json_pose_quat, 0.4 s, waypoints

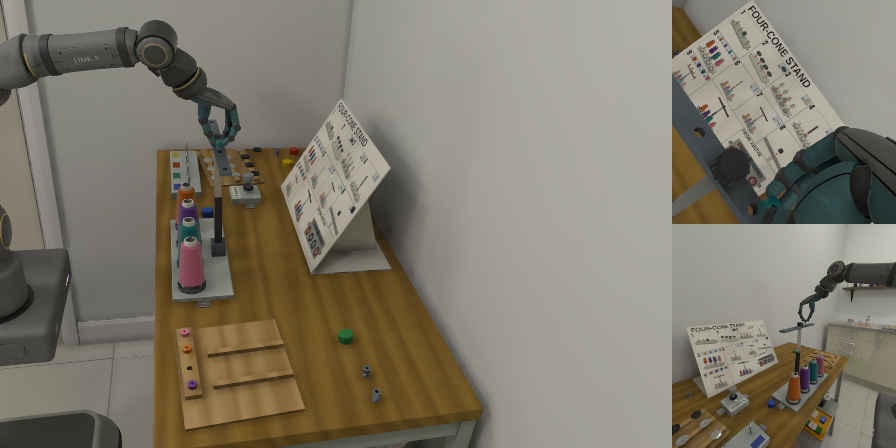R 496 64 306, 2 0 -100, 98 22 1, 9, tips 13 29 104, 17 51 106, 3 50 105. Base. Camera 414 -1036 780, 25 82 -51, 97 -24 10
{"arm": {"position": [0.496, 0.064, 0.306], "rotation": [0.007, 0.625, 0.781, 0.004], "gripper": 0.009, "thumb": [0.013, 0.029, 0.104], "index": [0.017, 0.051, 0.106], "middle": [0.003, 0.050, 0.105]}, "base": [0.000, 0.000, 0.000]}

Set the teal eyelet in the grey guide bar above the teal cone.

{"arm": {"position": [0.498, 0.068, 0.301], "rotation": [0.007, 0.624, 0.781, 0.006], "gripper": 0.000, "thumb": [0.014, 0.036, 0.102], "index": [0.017, 0.047, 0.104], "middle": [0.004, 0.047, 0.105]}}
